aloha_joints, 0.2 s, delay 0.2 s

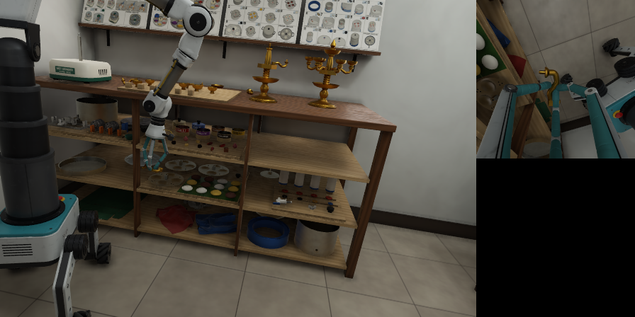R joints 11 72 -89 101 25 -25 -42, 184 -402 504, 1 13 -99, -34 93 12, 6, tips 0 -17 199, 4 4 199, -5 3 198. Torso joints 375. Base. Camera -1095 -475 1016, 92 -23 -33, -21 -97 10
[0.200, 1.254, -1.550, 1.769, 0.439, -0.429, -0.734, 0.03, 0.000, -0.017, 0.199, 0.004, 0.004, 0.199, -0.005, 0.003, 0.198, 0.375, 0.000, 0.000, 0.000]

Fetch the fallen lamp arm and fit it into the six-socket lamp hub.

[0.209, 1.468, -1.563, 1.934, 0.488, -0.381, -0.783, 0.02, 0.000, -0.004, 0.195, -0.010, -0.006, 0.193, 0.006, -0.003, 0.193, 0.375, 0.000, 0.000, 0.000]
